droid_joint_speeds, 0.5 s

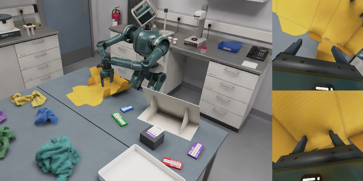R joints 67 24 -88 91 69 -83 -7, 443 -66 15, 0 0 -100, 97 -24 0, 75. L joints 75 22 -70 71 74 -97 -32, 555 125 136, -2 -3 -100, -98 -21 2, 100. Torso joints 401. Base. Camera 1399 1440 1028, -56 -64 -53, -76 64 4

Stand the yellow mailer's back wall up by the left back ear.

[0.00, 0.00, 0.00, 0.00, 0.00, 0.00, 0.00, 0.32, -0.04, -0.02, -0.07, -0.02, -0.07, 0.09, -0.36, 0.09, 0.000, 0.000, 0.000, 0.000]
